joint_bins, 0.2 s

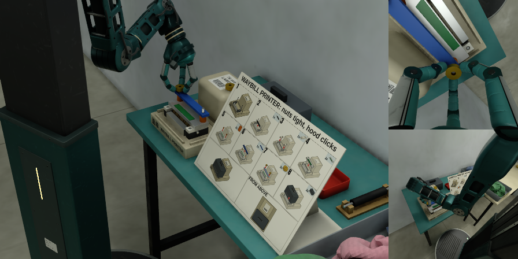R joints -10 2 101 -41 -108 -88, 381 -18 135, 1 0 -100, 6 100 0, 27, tips 0 -22 153, 19 11 153, -18 11 153. Torso joints 828. Base. Camera -843 -955 994, 68 49 -55, 59 -81 0

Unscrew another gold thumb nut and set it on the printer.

127 119 139 129 153 94 19 128 129 126 127 127 127 128 127 127 128 128 128 128
